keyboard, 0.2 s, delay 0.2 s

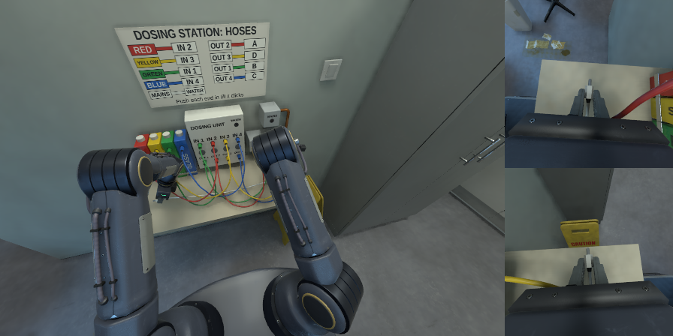R 213 643 569, 48 87 14, 27 0 -96, 16. L -409 643 411, -48 87 -11, -23 0 97, 16. Base. Camera 706, 0 73 68, 100 0 0

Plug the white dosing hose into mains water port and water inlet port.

R> a2 r38 s21 q3 x16 L> d11 r41 s18 e3 x16
